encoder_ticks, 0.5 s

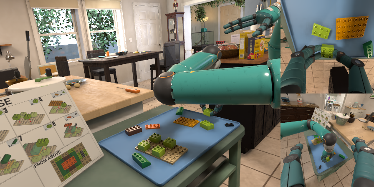R joints 97 38 -4 134 79 -92 112, 389 19 1173, 36 86 -37, 93 -31 18, 126, tips 0 -75 146, 12 74 147, -12 74 147. L joints 98 56 -55 116 -95 98 86, 469 102 864, 9 -5 -100, 99 12 8, 25, tips 0 21 144, 12 -21 146, -12 -21 146. Torso joints 370. Base. Camera -44 749 1182, 82 -50 -27, -54 -83 -10
3152,2477,1998,3577,2942,1006,3319,126,0,-75,146,12,74,147,-12,74,147,3168,2689,1418,3364,965,3160,3028,25,0,21,144,12,-21,146,-12,-21,146,370,0,0,2048

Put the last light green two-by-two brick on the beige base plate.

3153,2477,1998,3576,2942,1006,3319,126,0,-75,146,12,74,147,-12,74,147,3044,2992,1500,3612,909,3044,3030,11,0,-7,130,12,3,137,-12,2,137,370,0,0,2048
